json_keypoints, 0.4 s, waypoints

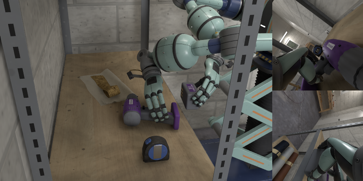R 455 193 54, 67 -4 -74, 9 100 3, 95, tips 16 -8 124, 21 103 125, 4 101 126, -12 102 122. L 604 273 30, -25 44 -86, -31 -88 -36, 37, tips 12 -17 124, 22 -67 125, 4 -72 125, -12 -77 122. Camera 803 1014 534, -15 -87 -47, -99 16 0
{"right": {"points": [374.8, 198.1, 142.8, 450.1, 136.1, 52.2, 460.2, 250.6, 55.3], "thumb": [15.9, -8.0, 124.2], "index": [21.3, 102.9, 125.2], "middle": [3.7, 101.2, 125.6], "ring": [-12.4, 101.7, 122.0]}, "left": {"points": [634.1, 219.9, 133.5, 595.0, 247.6, 19.9, 612.5, 298.1, 40.6], "thumb": [12.2, -17.4, 124.0], "index": [21.9, -67.4, 124.8], "middle": [3.9, -71.8, 125.2], "ring": [-12.2, -76.6, 121.9]}}

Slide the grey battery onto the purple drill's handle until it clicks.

{"right": {"points": [397.7, 211.7, 138.6, 475.7, 156.8, 50.4, 483.2, 256.2, 51.5], "thumb": [14.8, 36.7, 125.2], "index": [19.3, 76.8, 129.2], "middle": [4.6, 83.5, 125.3], "ring": [-10.4, 94.7, 123.0]}, "left": {"points": [634.1, 219.9, 134.8, 597.7, 253.8, 23.6, 610.2, 291.2, 38.9], "thumb": [17.4, -57.5, 110.0], "index": [20.4, -46.6, 117.9], "middle": [3.5, -60.5, 121.7], "ring": [-12.1, -70.2, 120.9]}}
